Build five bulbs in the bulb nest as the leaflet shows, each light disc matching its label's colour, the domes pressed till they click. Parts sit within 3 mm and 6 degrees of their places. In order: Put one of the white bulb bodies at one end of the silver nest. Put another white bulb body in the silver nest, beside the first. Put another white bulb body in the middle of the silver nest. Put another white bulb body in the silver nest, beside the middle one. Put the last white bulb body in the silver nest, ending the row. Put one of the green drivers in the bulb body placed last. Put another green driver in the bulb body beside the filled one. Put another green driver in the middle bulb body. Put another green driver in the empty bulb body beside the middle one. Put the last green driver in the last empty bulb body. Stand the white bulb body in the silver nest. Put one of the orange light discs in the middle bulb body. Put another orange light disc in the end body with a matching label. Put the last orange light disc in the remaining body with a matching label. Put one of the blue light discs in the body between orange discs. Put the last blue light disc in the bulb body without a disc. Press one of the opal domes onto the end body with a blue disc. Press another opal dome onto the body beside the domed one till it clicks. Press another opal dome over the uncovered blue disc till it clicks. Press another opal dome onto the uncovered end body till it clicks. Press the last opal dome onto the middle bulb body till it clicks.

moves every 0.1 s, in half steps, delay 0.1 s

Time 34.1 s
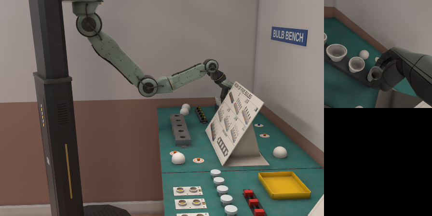C516 R591616676500600500600500503048t519522649i530589650m508590650r487548573e479583658

R426472499
R405490494r500501497
R396500483
R399500469
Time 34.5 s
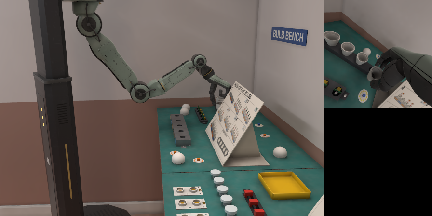C516 R574611675501600500600499503048t520522649i531589650m508590650r487549570e469590658

R406500454r499502499
R410500443
R418500433
R427500424
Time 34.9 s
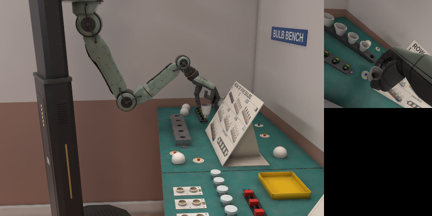C516 R554611664501600500600499503048t520522649i531589650m508590650r486551568e453599653

R436500418
R440500411
R445500409
R446500407
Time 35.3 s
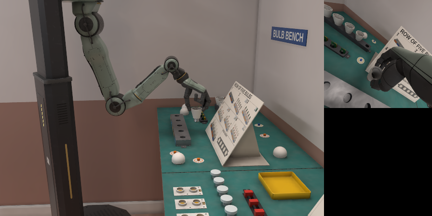C516 R540610646501600500600499503048t520522649i531589650m508590650r486551568e441604647

R448500406
R448498407
R450498408
R452502413
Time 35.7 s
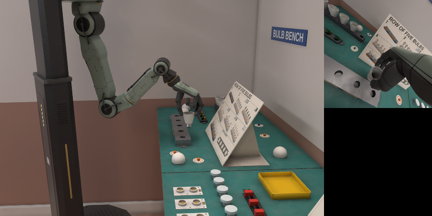C516 R528610626501600500600499503048t520522649i531589650m508590650r486551568e434605643

R465512437
R479522463
R491518484
hold
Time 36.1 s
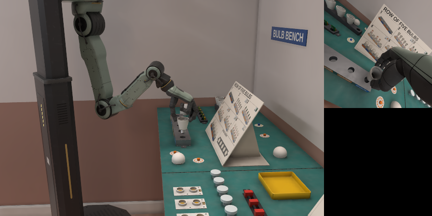C516 R521613613500600500600500503048t520522649i531589650m508590650r486551568e430606641

hold
hold
R499516502
R499532502
